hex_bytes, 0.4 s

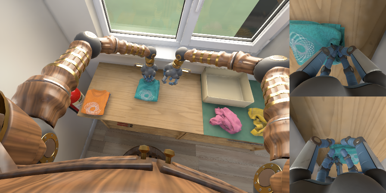R 184 843 592, -14 99 3, -81 -10 -59, 34, tips 0 -27 179, 27 0 179, 0 27 179, -27 0 179. L 33 898 640, -1 100 -4, -58 3 81, 1, tips 0 9 179, 9 -1 181, 2 -12 181, -10 0 182. Base. Camera 1780, 0 88 47, 100 0 0

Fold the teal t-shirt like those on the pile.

800800800800800800D318008008008008008008008008008008008007F68138067FC7F9800FFF80080080080F7FD818800800800800800800800800800
